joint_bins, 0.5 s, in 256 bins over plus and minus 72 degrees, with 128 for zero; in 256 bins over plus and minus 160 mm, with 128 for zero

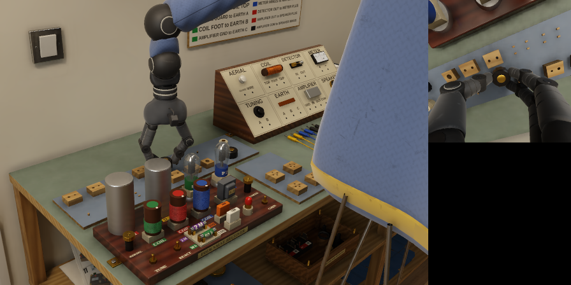R joints 85 20 -113 93 -66 -5 98, 736 -25 56, -1 0 -100, 42 91 0, 27, tips 0 -24 175, 15 26 178, -15 24 178. Torso joints 866. Base. Camera -166 665 670, 65 -62 -44, -68 -73 4

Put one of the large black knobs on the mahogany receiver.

129 128 129 131 126 128 130 20 128 128 128 128 128 128 128 128 128 128 128 128 128
